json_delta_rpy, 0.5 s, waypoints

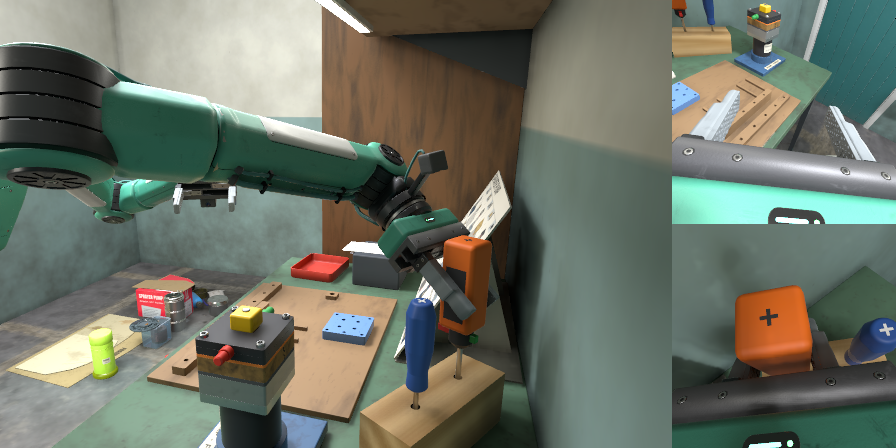R 858 -62 177, 58 -54 -61, -68 -73 1, 42. L 413 265 212, 27 -92 -27, -96 -29 0, 90. Base. Camera 736 -549 387, -8 97 -24, 100 8 1

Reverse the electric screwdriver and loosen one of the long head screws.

{"right": {"position": {"x": -11.3, "y": 5.3, "z": 77.6}, "rotation": {"roll": 0.1, "pitch": 0.4, "yaw": 0.1}, "grip": 0.29}, "left": {"position": {"x": -0.9, "y": -0.1, "z": 0.3}, "rotation": {"roll": 0.1, "pitch": 0.1, "yaw": -0.1}}}
